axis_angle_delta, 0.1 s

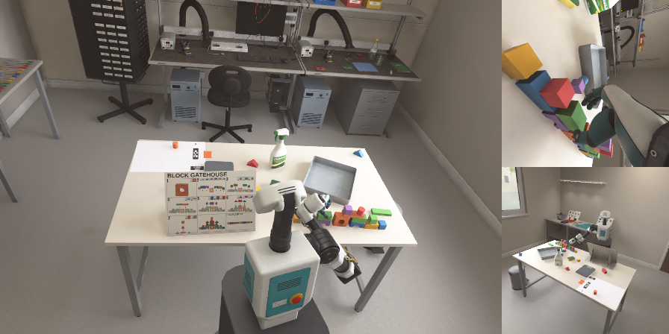R 383 -465 75, -21 -59 -78, 94 -33 -1, 51, tips 15 13 124, 23 80 125, 6 79 125, -10 40 65, -21 39 59. Base. Camera -508 379 1256, 70 -32 -63, -33 -94 10

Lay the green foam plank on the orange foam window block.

position: 2.4 -2.6 2.7; rotation: 0.58 0.56 0.60 5.9; thumb: 0.0 0.0 0.0; index: 0.0 0.0 0.0; middle: 0.0 0.0 0.0; ring: 0.0 0.0 0.0; little: 0.0 0.0 0.0
base: 0.0 0.0 0.0
